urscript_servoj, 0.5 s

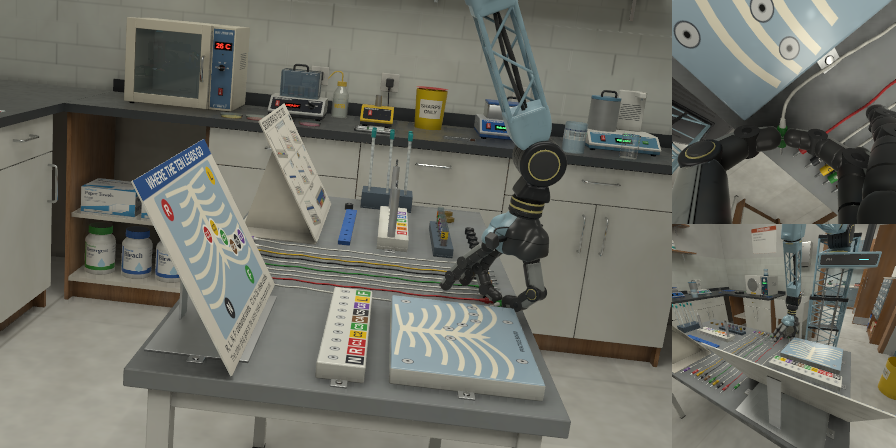R joints 24 79 -13 124 -20 -31 45, 365 -267 818, 8 -9 -99, 59 -79 12, 2, tips 0 -16 157, 30 105 171, 0 10 159, -30 105 171. Torso joints 828. Camera 908 1138 1298, -15 -96 -24, -99 13 9
servoj([0.4272, 1.3734, -0.2296, 2.1645, -0.3513, -0.5329, 0.7838])
rq_move(251)
set_thumb([0.000, -0.016, 0.157])
set_index([0.030, 0.105, 0.171])
set_middle([0.000, 0.010, 0.159])
set_ring([-0.030, 0.105, 0.171])
set_torso([0.828])

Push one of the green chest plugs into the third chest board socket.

servoj([0.4345, 1.2848, -0.2338, 2.2321, -0.3697, -0.5131, 0.7754])
rq_move(255)
set_thumb([0.000, 0.000, 0.147])
set_index([0.030, 0.097, 0.176])
set_middle([0.000, -0.014, 0.143])
set_ring([-0.030, 0.097, 0.176])
